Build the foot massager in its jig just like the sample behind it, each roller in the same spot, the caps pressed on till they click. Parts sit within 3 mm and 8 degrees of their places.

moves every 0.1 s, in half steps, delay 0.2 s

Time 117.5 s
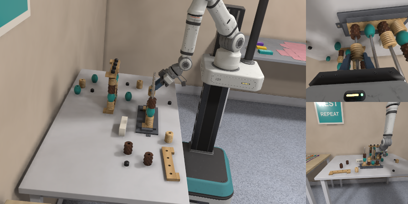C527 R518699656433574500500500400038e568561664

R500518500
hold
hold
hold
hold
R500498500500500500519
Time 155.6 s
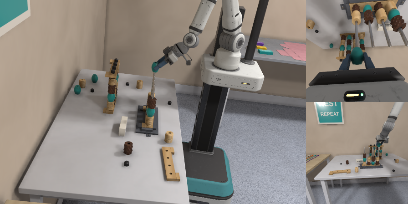C527 R519665656430572503500504400039e592540681

R500512502
R502512502
R500510500
R500508500
hold
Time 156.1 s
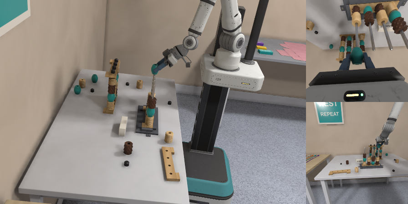C527 R519667656430571503500504400039e590541679

hold
hold
R502512500
R502528500
R500550500
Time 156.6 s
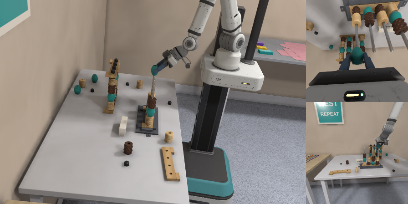C527 R519669656430571503500504400039e589542678

R500564500
R500574500
R500574500
R500566500
R502554500
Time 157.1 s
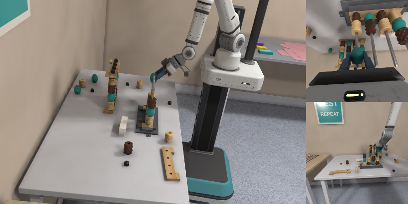C527 R519682656430571503500504400039e578550670

R502538500
R500526500
R500512500
hold
hold
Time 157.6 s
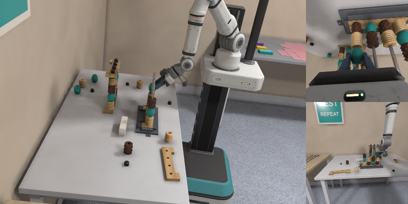C527 R519695656430571503500504400039e569561662

hold
hold
R502500500500500500518
hold
hold
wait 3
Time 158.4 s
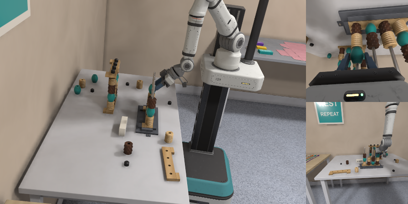C527 R519696656430572503500504400047e569562662

R508496499
R524488500
R542474505
R553462511502500498500
R543448530503502492500
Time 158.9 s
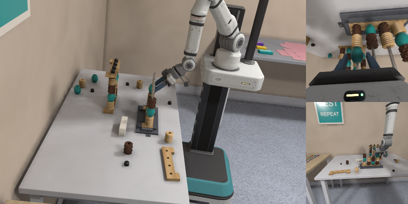C527 R522694656430572503500504400057e571560662

R521434552505502485500
R491430572503500482500
R469436582501496484500
R453454585500494488500
R438476585499492492500
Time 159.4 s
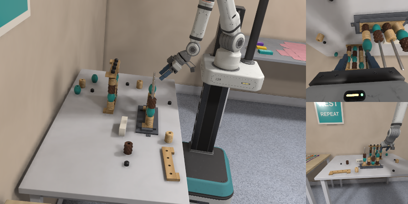C527 R528679668438578505500506400057e583545677

R427498583500492498500
R417514577500492500500
R415524568498492502500
R412530564498492502500
R410532561497490504500
